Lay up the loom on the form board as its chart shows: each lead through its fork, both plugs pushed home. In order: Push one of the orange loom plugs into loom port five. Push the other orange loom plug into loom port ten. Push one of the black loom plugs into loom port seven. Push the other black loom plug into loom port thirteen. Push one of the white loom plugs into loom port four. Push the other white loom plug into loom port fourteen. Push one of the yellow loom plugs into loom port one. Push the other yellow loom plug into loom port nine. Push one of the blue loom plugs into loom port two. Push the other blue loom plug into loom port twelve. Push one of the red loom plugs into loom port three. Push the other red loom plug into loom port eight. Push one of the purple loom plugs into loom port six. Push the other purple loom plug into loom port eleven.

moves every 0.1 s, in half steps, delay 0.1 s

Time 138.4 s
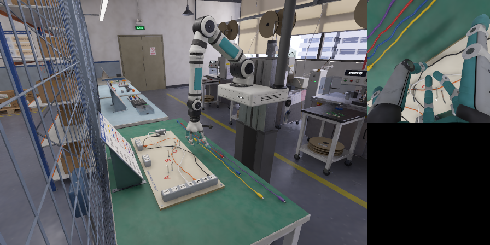C521 R510638518500600500408500462020t500482646i610464632m511515647r489514646l387463629e525474526

R566500416498506499500
R566500416500506500500
R565498413500504500500
R565500413498504499500
R565500413498506499500
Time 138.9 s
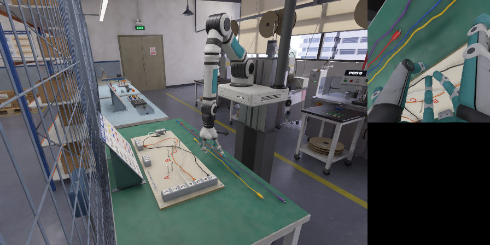C521 R526638496500600501406500466020t500482646i611464631m511515647r489514646l387463629e539475507

R564500415498506499500
R565500413498504499500
R567500414499504497500
R565500413499506497500
R564498415
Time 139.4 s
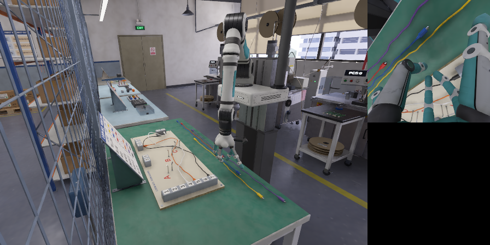C521 R545638469500600500405500470020t500482646i611464631m511515647r489514646l387463629e556477494

R564500415500504500500
R564502415500506500500
R564504417498504499500
R562510423498504499500
R556518427
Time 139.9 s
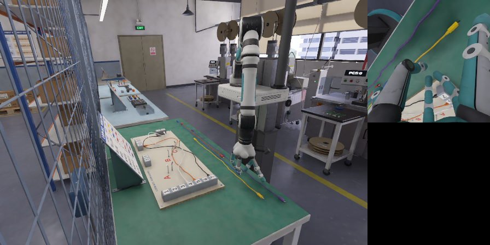C521 R563639446500600501403500475020t500482646i611464631m511515647r489514646l387463629e571483485

R546522441498502499500
R532520458
R517510480
hold
hold
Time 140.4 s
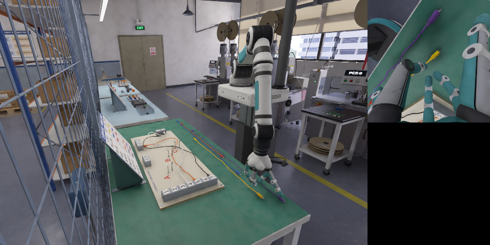C521 R574644431500600501403500477020t500482646i611464631m511515647r489514646l387463629e578491479

hold
hold
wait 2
R499498504
hold
hold
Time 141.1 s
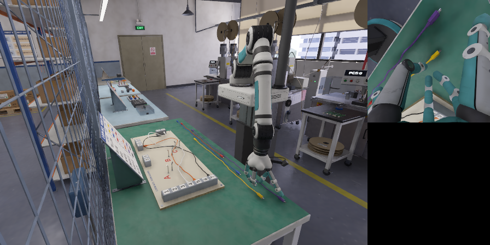C521 R573644432500600500403500477020t500482646i611464631m511515647r489514646l387463629e578491479

hold
R507516492
R512536483
R512548483
R509546486
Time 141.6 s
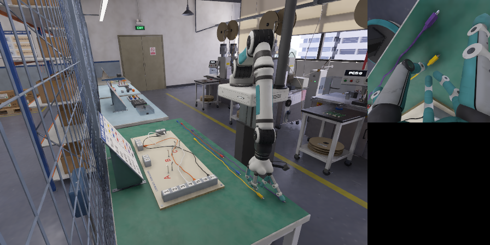C521 R575650429500600500403500477020t500482646i611464631m511515647r489514646l387463629e578495477

R504540493
R502530501
R501514503
hold
Rt500499501
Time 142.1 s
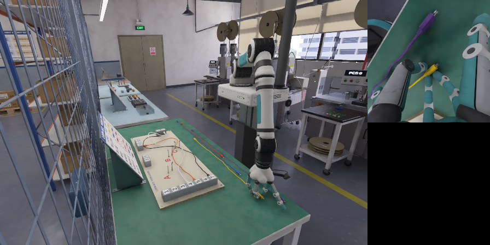C521 R575657427500600500403500477019t500482646i611464631m510514646r489514646l387463629e579504474

Rr500501501
Rt500500501i502499498m500499501r501500501
Rt500504500m498496500r503497500
Rr503496500
Rt500501500m499499500r501499500
Rt500510494i500500499m494492495r506492495l503501503
Rt500519487i497501502m489485489r510486489l505502505
R501500504t500524483i494502505m487482485r513482485l506502505
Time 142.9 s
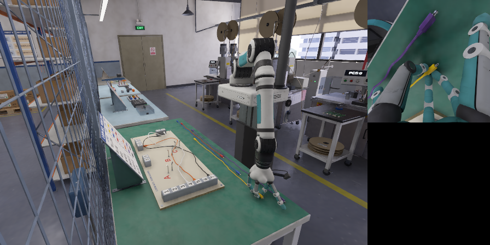C521 R576657427500600500403500477012t500486646i611464631m508511646r492511646l388463629e579504474

R501480504t500523483i494502505m487482485r513482485l506502505
R501458504t500521486i496501503m489483487r511484488l506502505
R499450502t500515490i497501502m492487491r508488491l506502505
R499456502l506502504
R499474502l506502504
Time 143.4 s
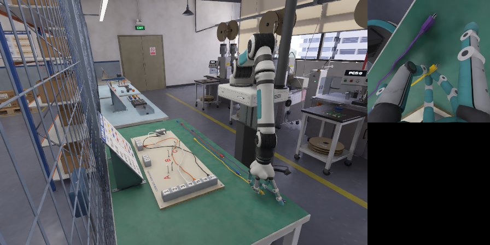C521 R576651427500600500403500477007t500489644i600467640m507510645r493510645l396466637e579498476

Rm491487490l506502504
R501498503l507502504
hold
hold
Rl503501502
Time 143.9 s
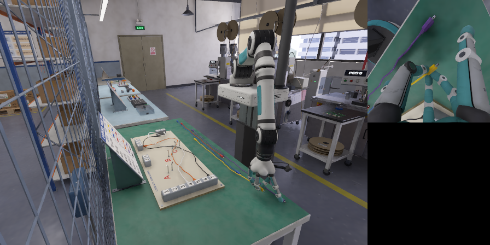C521 R576648427500600500403500477007t500488644i596469642m507510645r493510645l406469643e579496477

R497484503l503501502
R490458505
R472438510l501501500
R447434517
R425440525
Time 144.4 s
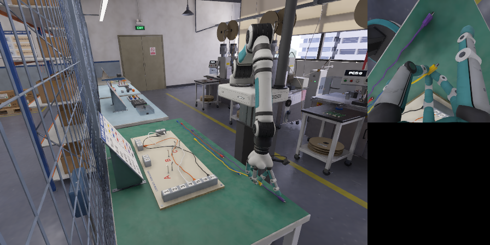C521 R571639428500600500403500477007t500488644i596469642m507510645r493510645l410470645e577490480

R413448530i503499498l501500500
R409454530t500517489m491485489r509486490
R409456530t500519487m489483487r511484488
R409458530t500518488m490484488r510485489l501500501
R408460532500500500500t500517489m491486489r509487490
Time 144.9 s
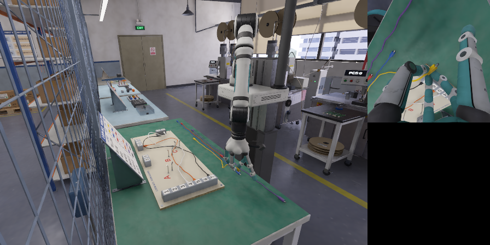C521 R547625436500600500403500477007t500488644i598468642m507510645r493509645l411471645e565478490

R407468536t500515490m491487490r508488491
R405476537500500500500
R404484539498500499500
R405492542
R405502544496502499500
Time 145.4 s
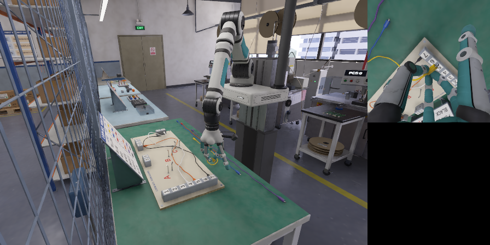C521 R521619445502600498403501477007t500488645i598468641m507510645r493509645l411471646e552474499

R407512544m492487490
R408520547496500501500t500515491l500500499
R412530548494500500500
R414534548494500498500
R416536549494500498500
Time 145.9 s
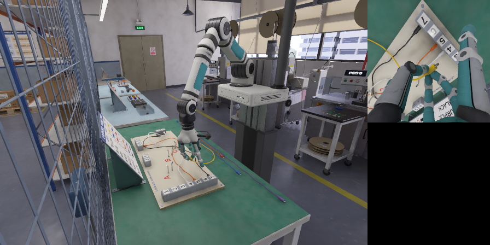C521 R495625457503600494403502477007t500488645i598468641m507509645r493509645l412471645e536479505

R417538545494500498500
R419542544494500498500m492488492r507489492
R438548531492500498500
R467552513492500500500
R492550493492500500500t500517489m491486490r508488491
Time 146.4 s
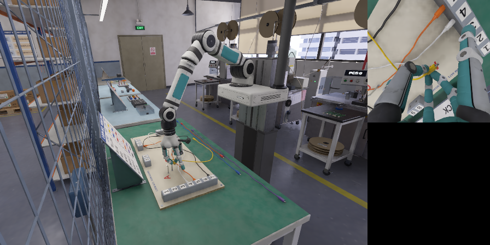C521 R475637467506599488403504477007t500488645i598468641m507509645r493509645l411471645e521492511

R508544482494500498500t500515491m492488491r507489492
R517532466496500499500t500514492m493489492r507490493
R522514450t500513492
R515500438r506490493
R498494432499500502500m494490493
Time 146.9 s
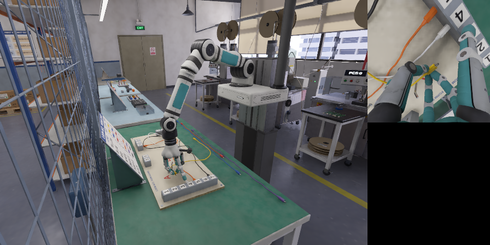C521 R478646457507599485403504477008t500488645i598468641m507509645r493509645l411471645e519502506

R472494437501500503500
R448494446503500503500t500512492r506491494
R439498454507500504500
R445504460509500505500
R464514468513498506500t500514491m494489492r506490493
